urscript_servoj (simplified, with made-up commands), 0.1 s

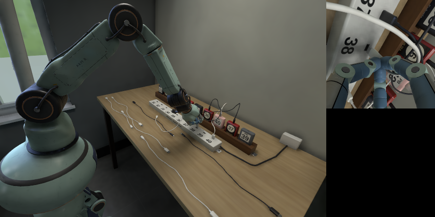R joints 19 40 106 -56 -19 43, 624 -150 86, 67 3 -74, 74 -4 67, 0, tips 0 -7 147, 7 3 146, -7 3 147. Torso joints 314. Base. Camera 29 -621 556, 53 70 -48, 81 -59 3
servoj([0.3259, 0.6949, 1.8548, -0.9702, -0.3271, 0.7581])
rq_move(255)
set_thumb([0.000, -0.007, 0.147])
set_index([0.007, 0.003, 0.146])
set_middle([-0.007, 0.003, 0.147])
set_torso([0.314])
set_base([0.000, 0.000, 0.0000])

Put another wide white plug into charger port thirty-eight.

servoj([0.3259, 0.7008, 1.8542, -0.9566, -0.3305, 0.7436])
set_thumb([0.000, -0.001, 0.144])
set_index([0.000, -0.001, 0.143])
set_middle([0.000, 0.000, 0.143])
